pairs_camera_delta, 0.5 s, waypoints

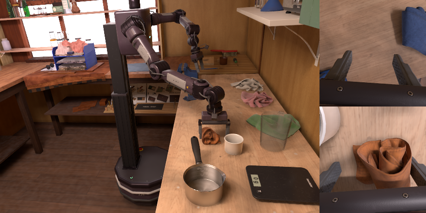R 254 138 1113, 7 91 41, -99 2 13, 110. L 296 -270 1721, 29 92 27, -53 39 -76, 68. Base. Camera 1514, -7 -91 -42

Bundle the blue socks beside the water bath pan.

R: position x=+33 y=-40 z=-19 rotation rx=-0.4 ry=+1.0 rz=-2.6 | L: position x=+0 y=+0 z=+0 | base forward=+0 left=+0 turn_left=+0.0
